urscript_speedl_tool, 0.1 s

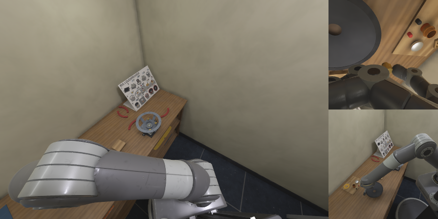R -511 730 187, -16 85 50, -94 -29 19, 12, tips 0 -12 164, 30 -53 60, 0 24 177, -30 -55 58. Base. Camera 864, 0 75 66, 100 0 0

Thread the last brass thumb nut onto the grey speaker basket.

speedl(in_tool([0.000, 0.000, 0.000, 0.00, 0.00, 0.00]), a=5)
rq_move(255)
set_thumb([0.000, 0.000, 0.000])
set_index([0.000, 0.000, 0.000])
set_middle([0.000, 0.000, 0.000])
set_ring([0.000, 0.000, 0.000])
set_base([-0.261, 0.005, -0.46])
